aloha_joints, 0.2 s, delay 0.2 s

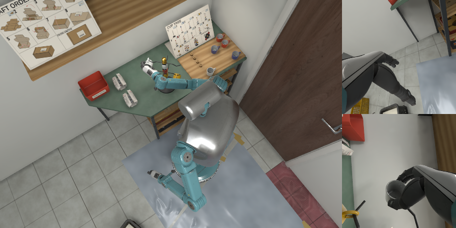R joints 29 18 -31 109 -39 -77 14, 576 -279 1081, 43 -71 -56, 87 14 48, 51, tips 15 13 124, 24 79 125, 7 79 126. L joints -46 33 1 108 6 -21 27, 189 360 734, 0 0 -100, -100 0 0, 96, tips 15 12 123, 21 -106 124, 4 -106 125. Torso joints 390. Base. Camera -56 476 2586, 19 -31 -93, -89 -46 -3
[-0.804, 0.573, 0.013, 1.891, 0.112, -0.367, 0.467, 1.00, 0.015, 0.012, 0.123, 0.021, -0.106, 0.124, 0.004, -0.106, 0.125, 0.515, 0.312, -0.540, 1.894, -0.687, -1.339, 0.242, 0.53, 0.015, 0.013, 0.124, 0.024, 0.079, 0.125, 0.007, 0.079, 0.126, 0.390, 0.000, 0.000, 0.000]

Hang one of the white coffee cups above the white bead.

[-0.805, 0.573, 0.013, 1.891, 0.112, -0.367, 0.467, 1.00, 0.015, 0.012, 0.123, 0.021, -0.106, 0.124, 0.004, -0.106, 0.125, 0.411, 0.352, -0.538, 1.969, -0.724, -1.332, 0.281, 0.38, 0.016, 0.030, 0.122, 0.023, 0.071, 0.124, 0.007, 0.071, 0.124, 0.390, 0.000, 0.000, 0.000]
